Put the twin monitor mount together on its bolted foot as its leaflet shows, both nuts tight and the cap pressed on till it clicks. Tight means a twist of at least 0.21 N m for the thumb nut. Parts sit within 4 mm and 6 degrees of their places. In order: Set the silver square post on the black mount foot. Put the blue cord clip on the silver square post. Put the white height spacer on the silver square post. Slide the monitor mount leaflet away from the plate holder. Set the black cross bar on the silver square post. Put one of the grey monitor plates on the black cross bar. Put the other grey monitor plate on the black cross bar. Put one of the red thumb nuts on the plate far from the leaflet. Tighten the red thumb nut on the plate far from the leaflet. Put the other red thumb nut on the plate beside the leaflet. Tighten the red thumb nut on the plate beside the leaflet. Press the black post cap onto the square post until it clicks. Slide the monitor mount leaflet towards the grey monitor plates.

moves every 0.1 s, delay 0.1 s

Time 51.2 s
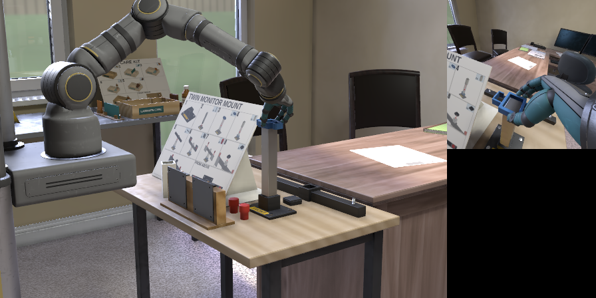C513 R530569634472584547584498554036t512514605i520563605m505563605e458502626

R500502498499500500500
hold
hold
hold
R500513500
R500526500
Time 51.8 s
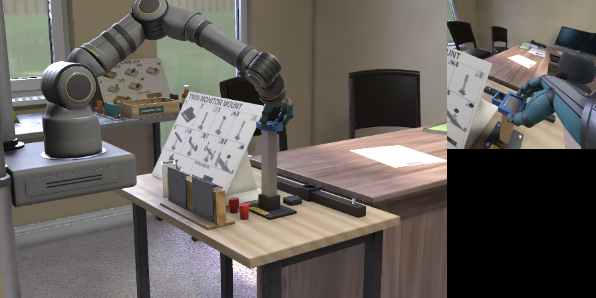C513 R530570634472584546584499554036t512514605i520563605m505563605e458502627

R500539500
R500543500e513522503
R500546500e514526503
R500547499500501501500
R500547499
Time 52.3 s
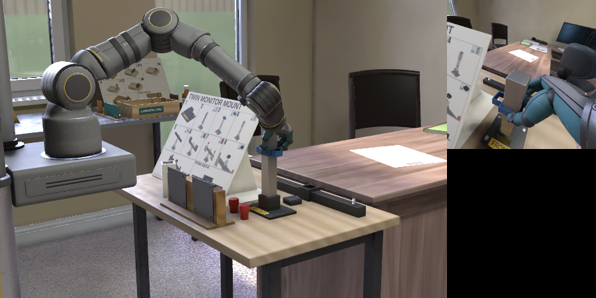C513 R530589634471584546584499554036t512514605i520563605m505563605e463510627

R500547499t503532490i498484496m500484495
R499545500t503530490i498485496m500485495
R499541500t503534488i498483495m500483494e510527498
R500533499t504537486i498481495m499481493
R500525499t503534488i499483496m499483494
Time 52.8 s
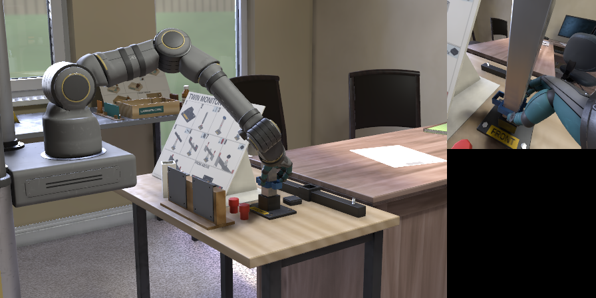C513 R530610633471584546584500554036t512515604i519563605m506563605e469523626

R500514500t503530491i499486497m499485496
R500506500
hold
Rt503534488i498483496m498483494
Rt504537486i498481495m498481493
Rt503531490i498485496m499485495
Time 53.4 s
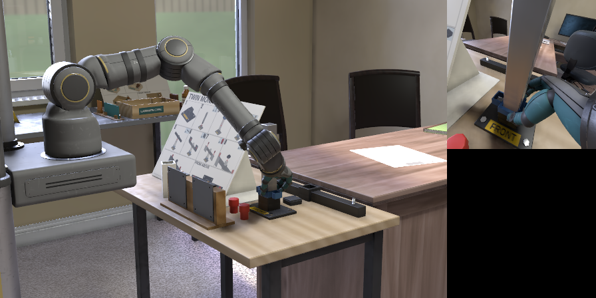C513 R530615633471584546585500553036t513515604i520563605m507563606e470527625

R500500499t501511498i499495499m500495499
R500499499t500499500i500501500m501501500
R500498499t500499500i500501500m500501500
R500496498t500498500i500502500m500502500
R502489495t500498500i500502500m500502500
R505482492t500494500i500506500m500505500
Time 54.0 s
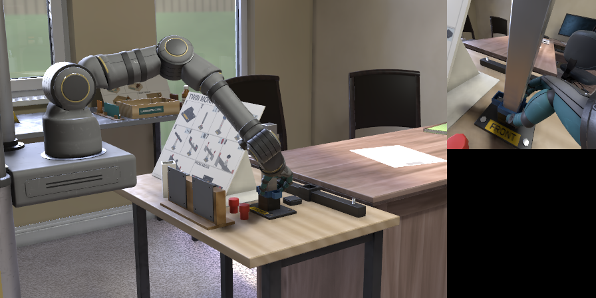C513 R530614633471584546585500553040t513512605i520565605m507565606e470527625

R506477490t500491499i500510500m499511499
R507476490t500493500i500507500m499508500
R506480491t500497500m499504500
R504484494
R502491496t500501500
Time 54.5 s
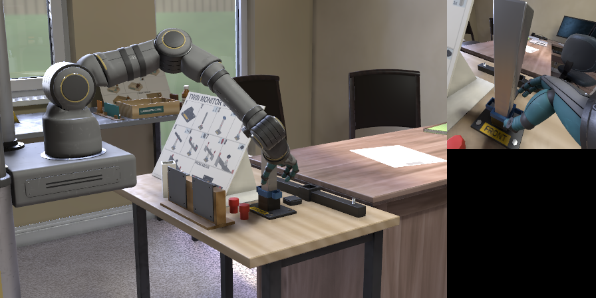C513 R532605629471584546585500553058t513504604i520574605m506575605e470522623

R501495498m500499500
hold
hold
hold
R500498499499508502500t500501500i500499500m500499500e496496507
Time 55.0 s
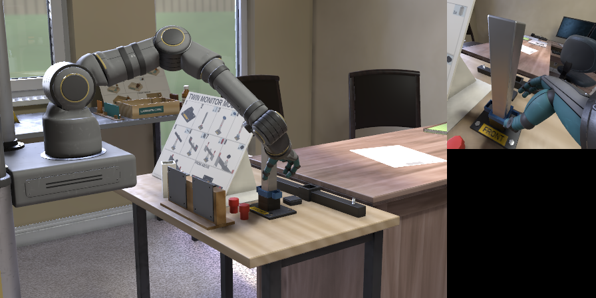C513 R533602628471584546585500553056t513505604i520574605m506574605e469521623

R500495498498516504500
R499493497496524505500
R498491495495529505500t500501500
R496490495495532505500e476475522
R494490495494533505500
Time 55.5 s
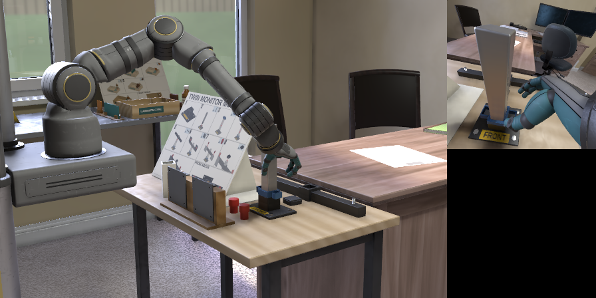C513 R533600627481585550597508524055t513505604i520573605m506573606e465515628

R492490495494533505500
R490490496493534504500
R486490496493534503500
R482490497492533502500
R477491498492532502500e460478512
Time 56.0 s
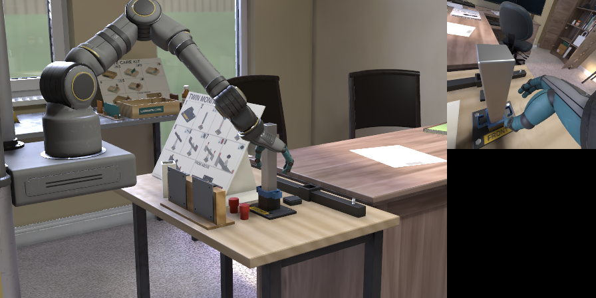C513 R529595625502589546594514470055t513506604i520573605m506573606e451503637

R473491500492531501500e462475503
R471494501493528501500e474467481
R471494503494524499500e489459453
R467490507494522497500e490464452
R458488511493523496500
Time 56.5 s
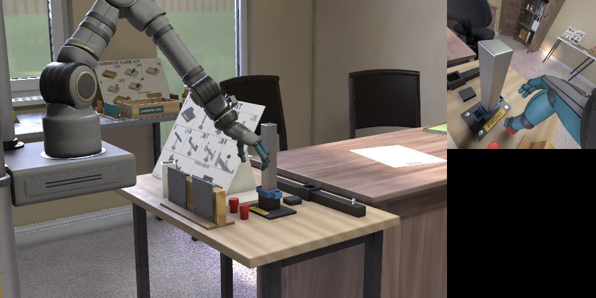C513 R517593624519593532571509430054t513506604i520573605m506573606e437490633

R447491517493524497500
R442493522493523496500
R441495525495520495500
R441497528496517494500
R443500532497514494500
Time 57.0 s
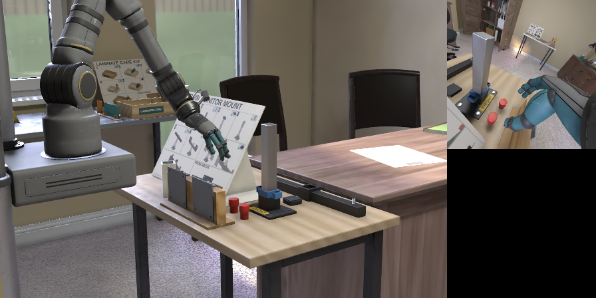C513 R493588632535593513542497409054t513506604i520573605m506573606e427482626

R444503534498513494500
R446506536499511493500
R447508538500509493500
R449512540501507492500
R451516541502505492500
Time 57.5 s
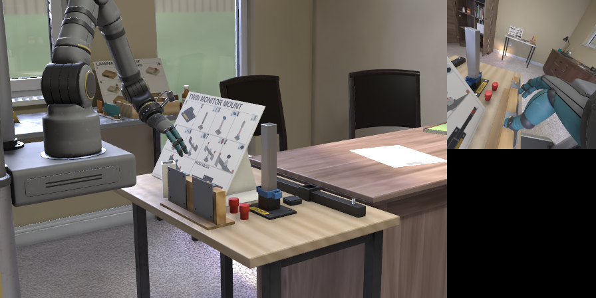C513 R467590648548588504524491403054t513506604i520573605m506573606e419485634

R454521541503504491500
R457525540505503490500
R464529537507501489500
R473532532508499489500
R486530524508498490500
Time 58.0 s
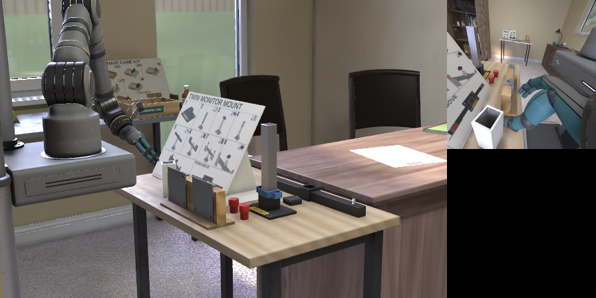C513 R448600666562578506518494402054t513506604i520573605m506573606e410497649

R498525515507498491500
R503515507505498495500
R503507502
hold
hold
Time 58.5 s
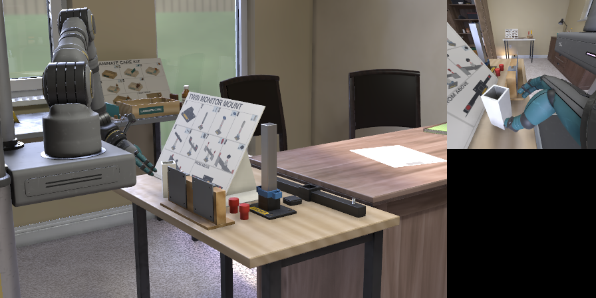C513 R447608672569571514519500402054t513506604i520573605m506573606e405507656

hold
R510508501
R518516503e502516508
R524522504500499499500e504521511
R523522504e505521510
R520519503
